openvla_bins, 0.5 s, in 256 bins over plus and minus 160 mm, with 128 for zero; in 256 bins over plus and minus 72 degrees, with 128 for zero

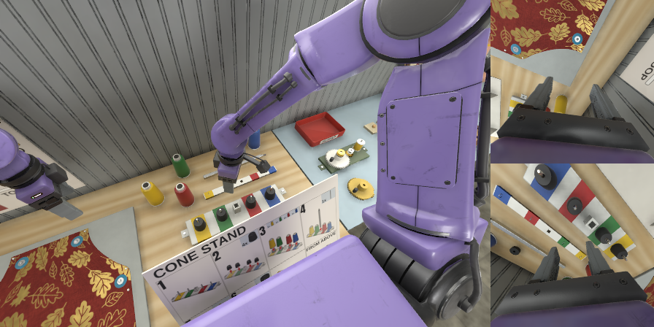R -42 53 613, -6 57 82, -21 79 -57, 52. L -441 97 503, 0 59 81, -64 -62 46, 72. Base. Head -25 54. Camera 635, 0 -59 -81

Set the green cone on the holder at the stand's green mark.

47 76 130 132 133 151 195 128 128 128 128 128 128 195 128 128 128 128 128
